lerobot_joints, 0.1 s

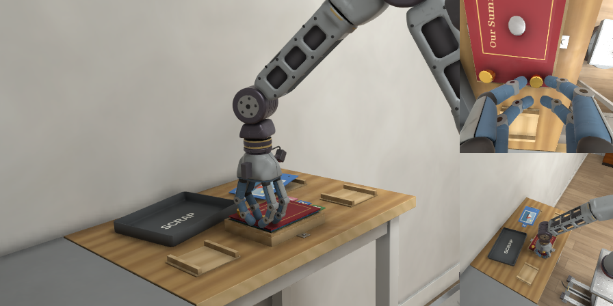R joints -21 21 113 0 47 -166, 750 175 58, 0 0 -100, -99 -13 0, 27, tips 19 -22 146, 18 21 146, -18 14 144, -18 -13 144. Torso joints 374. Base. Camera -68 998 492, 72 -65 -24, -68 -73 -6
{"j1.pos": -21.1, "j2.pos": 20.5, "j3.pos": 112.6, "j4.pos": -0.2, "j5.pos": 47.0, "j6.pos": -166.4, "grip.pos": 22, "thumb_x.pos": 18.5, "thumb_y.pos": -22.2, "thumb_z.pos": 146.4, "index_x.pos": 18.4, "index_y.pos": 21.2, "index_z.pos": 146.2, "middle_x.pos": -18.4, "middle_y.pos": 13.6, "middle_z.pos": 144.1, "ring_x.pos": -18.4, "ring_y.pos": -12.6, "ring_z.pos": 144.1, "t1.pos": 373.7, "forward.pos": 0.0, "left.pos": 0.0, "turn_left.pos": 0.0}

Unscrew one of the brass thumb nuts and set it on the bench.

{"j1.pos": -21.1, "j2.pos": 20.6, "j3.pos": 112.5, "j4.pos": -0.2, "j5.pos": 47.0, "j6.pos": -165.4, "grip.pos": 24, "thumb_x.pos": 18.5, "thumb_y.pos": -23.0, "thumb_z.pos": 146.8, "index_x.pos": 18.4, "index_y.pos": 23.0, "index_z.pos": 146.5, "middle_x.pos": -18.4, "middle_y.pos": 20.8, "middle_z.pos": 145.6, "ring_x.pos": -18.4, "ring_y.pos": -21.5, "ring_z.pos": 146.1, "t1.pos": 373.7, "forward.pos": -0.1, "left.pos": 0.0, "turn_left.pos": 0.0}
